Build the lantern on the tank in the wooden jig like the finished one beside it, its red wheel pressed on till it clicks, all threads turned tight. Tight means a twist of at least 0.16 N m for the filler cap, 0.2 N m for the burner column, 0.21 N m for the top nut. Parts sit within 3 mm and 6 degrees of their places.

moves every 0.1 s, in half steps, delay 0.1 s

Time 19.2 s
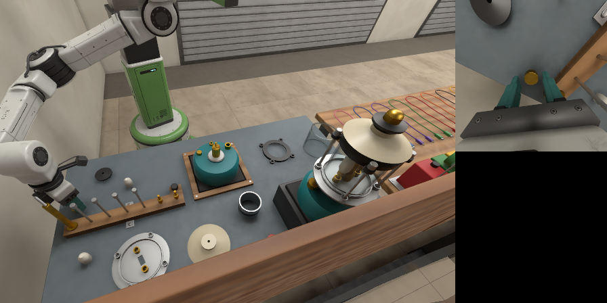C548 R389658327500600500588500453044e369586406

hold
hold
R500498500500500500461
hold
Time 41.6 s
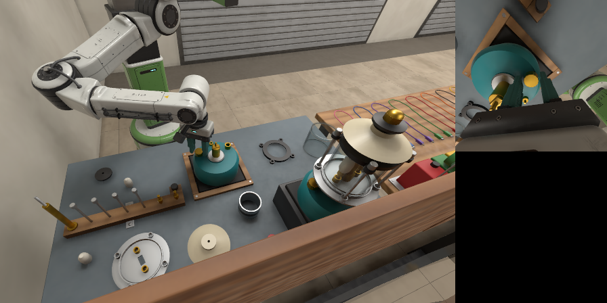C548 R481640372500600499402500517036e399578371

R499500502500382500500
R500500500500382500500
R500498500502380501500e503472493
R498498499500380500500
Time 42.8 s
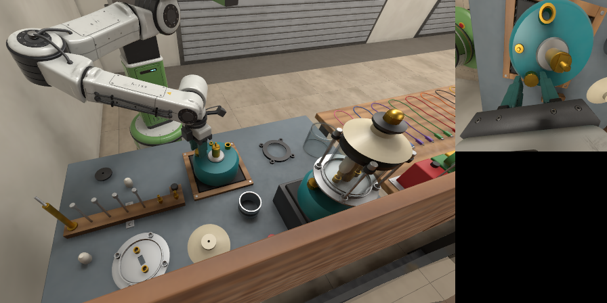C548 R481640372501600500574499432036e402558366

R500498500499382502500
R500500500500388500463
R500498500500428500500
hold
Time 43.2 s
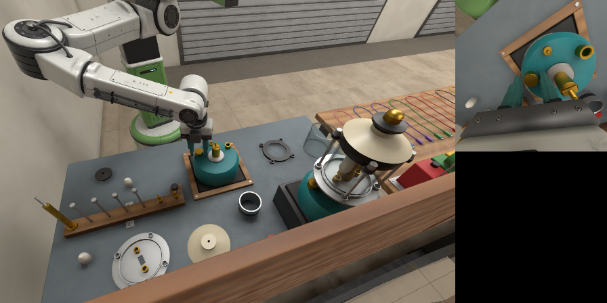C548 R481640371501600500600499505036e404554365

R499500502500496500500
R500500500
hold
hold
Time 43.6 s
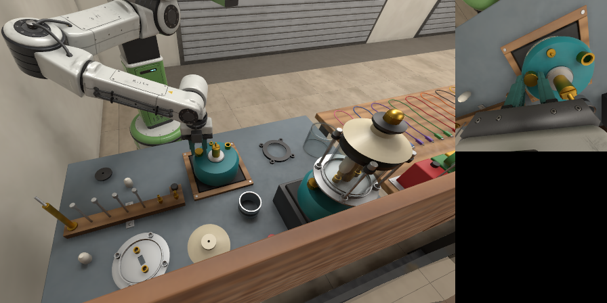C548 R481640372500600500599500511028e404553365

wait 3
R500502500
hold
hold
R500502500500546500500
R500502500500594500500e492524503
R500502500500616500500
R500502500500618500500
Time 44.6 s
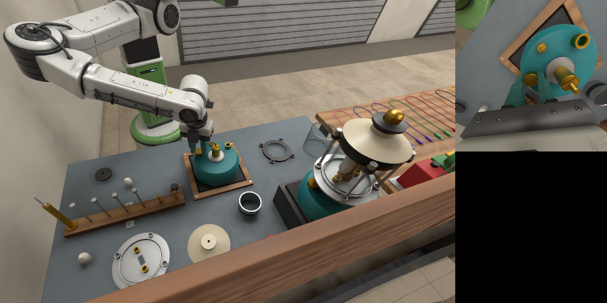C548 R481640372500600500595500469028e403555365

R500502500500618500500
R500502500501618498500
R500502500501618498500
R500502500500618500500e490534507
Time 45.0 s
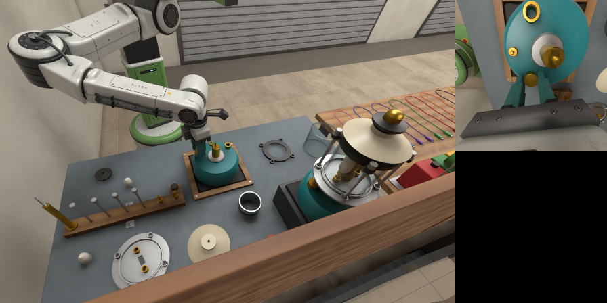C548 R481640372501600500530500405028e401561366

R500502500500618500500
R500502500500618500500
R500502500500620500500
R500502500500620500500
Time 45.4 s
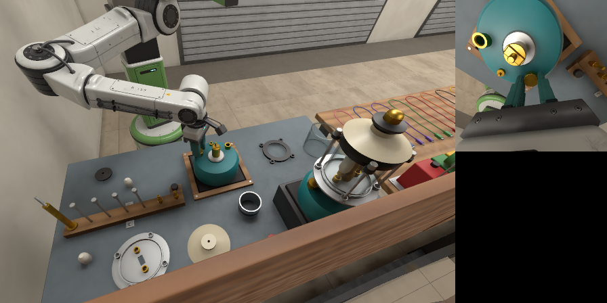C548 R481640372500600500459500409028e400566367

R500502500500620500500
R499502502500622500500e498540510
R500502500500622500500
R500500500498612499500
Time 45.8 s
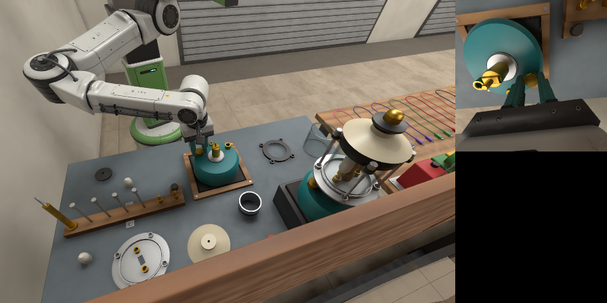C548 R481640372500600500402500480030e399574369

R500500500500574500500
R500500500500532500500
hold
hold
